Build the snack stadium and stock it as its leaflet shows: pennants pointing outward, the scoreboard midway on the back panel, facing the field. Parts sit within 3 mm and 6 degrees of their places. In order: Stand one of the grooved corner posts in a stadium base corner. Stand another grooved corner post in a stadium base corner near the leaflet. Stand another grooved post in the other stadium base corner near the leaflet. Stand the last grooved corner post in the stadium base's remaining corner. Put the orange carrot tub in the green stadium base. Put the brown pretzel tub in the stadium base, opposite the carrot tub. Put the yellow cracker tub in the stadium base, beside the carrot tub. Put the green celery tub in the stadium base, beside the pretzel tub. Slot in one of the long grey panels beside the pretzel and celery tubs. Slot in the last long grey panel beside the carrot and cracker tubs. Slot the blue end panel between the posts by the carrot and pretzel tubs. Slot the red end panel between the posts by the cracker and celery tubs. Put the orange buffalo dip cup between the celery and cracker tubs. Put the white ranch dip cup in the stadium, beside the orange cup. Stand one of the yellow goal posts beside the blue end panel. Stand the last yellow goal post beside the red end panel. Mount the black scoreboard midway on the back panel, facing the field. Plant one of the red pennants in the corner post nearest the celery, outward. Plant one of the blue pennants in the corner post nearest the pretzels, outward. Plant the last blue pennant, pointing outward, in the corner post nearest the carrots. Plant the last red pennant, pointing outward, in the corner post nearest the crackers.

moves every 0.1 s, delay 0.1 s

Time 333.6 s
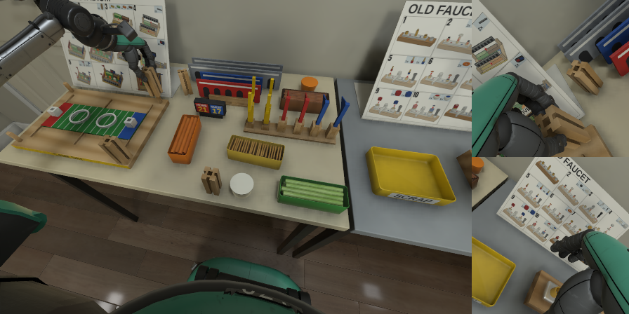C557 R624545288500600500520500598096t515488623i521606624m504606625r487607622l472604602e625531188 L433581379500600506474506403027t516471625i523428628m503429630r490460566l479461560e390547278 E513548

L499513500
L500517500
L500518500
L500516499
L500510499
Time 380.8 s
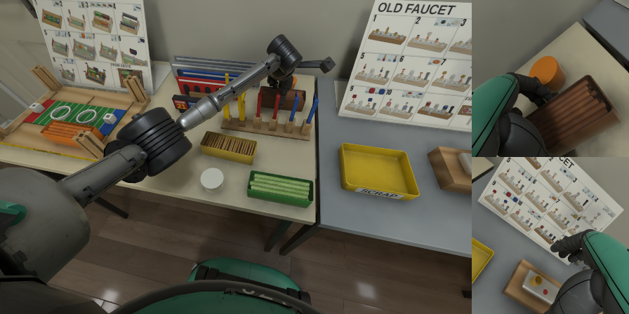C557 R624544288500600500520500598096t515488623i521606624m504606625r487607622l472604602e625531188 L537605380501600501479501402068t515496624i524412625m506412626r490460566l479461560e466565300 E513548

Lt500496500i500505500m500505500
Lt500496500i500505500m500505500
Lt500496500i500505500m500505500
Lt500496500i500505500m500505500
Lt500496500i500505500m500505500
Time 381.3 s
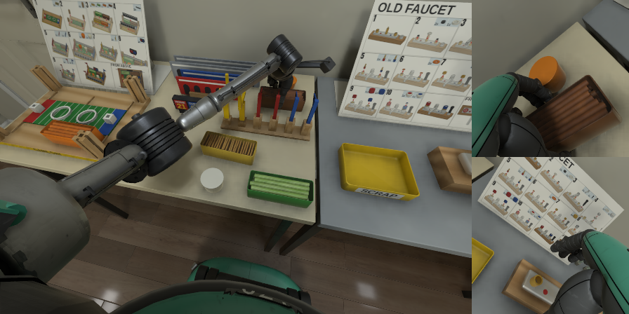C557 R624544288500600500520500598096t515488623i521606624m504606625r487607622l472604602e625531188 L537605380501600501479501402057t515490624i524419625m506419626r490460566l479461560e466566300 E513548

Lt500496500i500505500m500505500
Lt500499500i500501500m500501500
Lt501491499i500503499m500504498r500500499l500500499
Lt501482498i499507499m500507498r500500497l500500497
Lt501477496i499510498m500510497
L500497500r500500497
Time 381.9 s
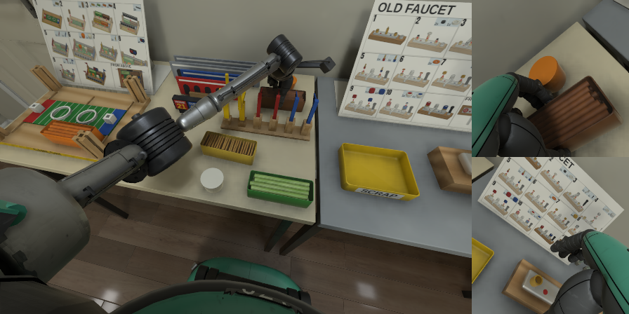C557 R624544288500600500520500598096t515488623i521606624m504606625r487607622l472604602e625531188 L537605380501600501479501402049t515487624i524423625m506423625r490460564l479461557e466565300 E513548

L500486500t501477496i499512498m500512497r500500497l501499498
L500473500l501499498e498489506
L500463500r500500497l501499498e498485508
L499460500m499512497r500500497l500500498
L497458501
